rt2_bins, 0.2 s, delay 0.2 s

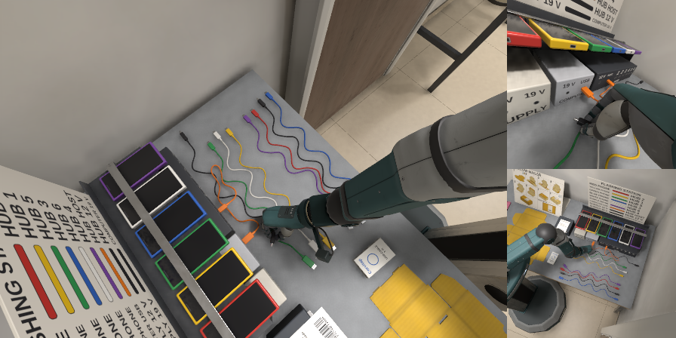R 350 479 17, -18 32 -93, 86 50 1, 2, tips 14 33 125, 16 55 126, 6 44 70. Base. Camera 319 520 719, 27 -15 -95, -61 -79 -5

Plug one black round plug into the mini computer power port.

0 131 125 127 159 138 105 255 128 128 128 128 128 128 128 128 128 128 128 128
